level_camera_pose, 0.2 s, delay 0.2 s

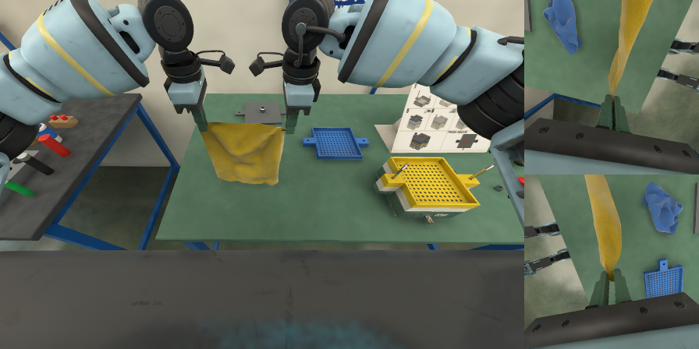R 71 290 358, -1 100 1, 0 -1 100, 11. L -152 290 363, 0 100 1, 4 1 -100, 2. Base. Head 0 54. Camera 574, 0 81 58, 100 0 0
R518573339499600501500499600011 L462572341500600501504501400002 B500500500 E500500

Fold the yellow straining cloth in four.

R520567337499600500500500600007 L464567338500600500501500400000
